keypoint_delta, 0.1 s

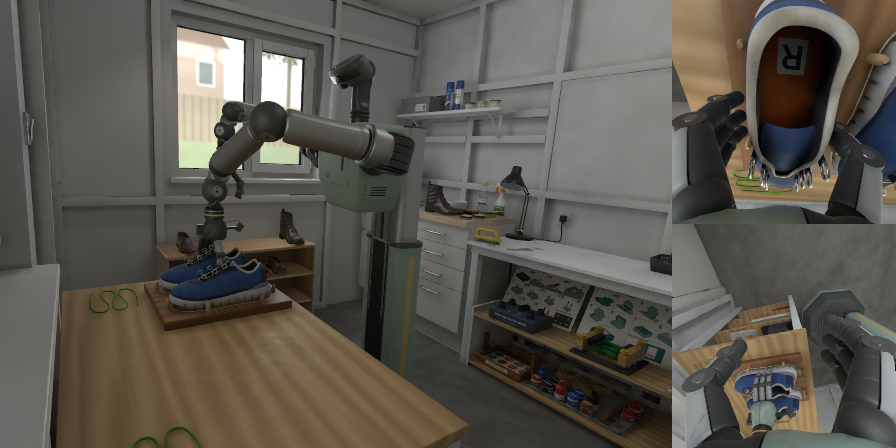R -418 166 1519, 0 100 0, 90 0 43, 88, tips 0 -54 145, 23 52 147, 0 52 146, -23 53 147. L -361 356 1200, 0 100 -1, 56 -1 -83, 88, tips 0 54 145, 23 -53 147, 0 -52 147, -23 -53 147. Base. Camera 1216, 1 17 99, 100 -5 0

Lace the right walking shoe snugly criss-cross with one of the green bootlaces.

R500500500504500502496500498i500500500m500500500r500500500 L500494500502500497497500504t500500500i500500500m500500500r500500500 B500500500
